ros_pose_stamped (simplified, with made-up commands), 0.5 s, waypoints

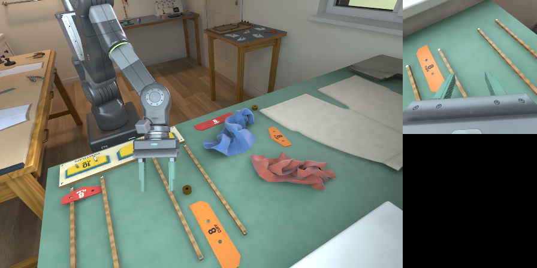R 682 76 870, 61 -32 -73, -46 -89 1, 62. Base. Camera 1059 56 1302, -73 30 -61, 43 90 -8
pose: {position: {x: 0.6820, y: 0.0760, z: 0.8696}, orientation: {x: 0.904, y: -0.218, z: 0.357, w: 0.090}}
gripper: {position: 0.0618}
base: {forward: 0.0000, left: 0.0000, turn_left: 0.000}

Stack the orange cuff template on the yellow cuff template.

pose: {position: {x: 0.8037, y: 0.1598, z: 0.8361}, orientation: {x: 0.934, y: 0.001, z: 0.358, w: -0.001}}
base: {forward: 0.0000, left: 0.0002, turn_left: 0.000}
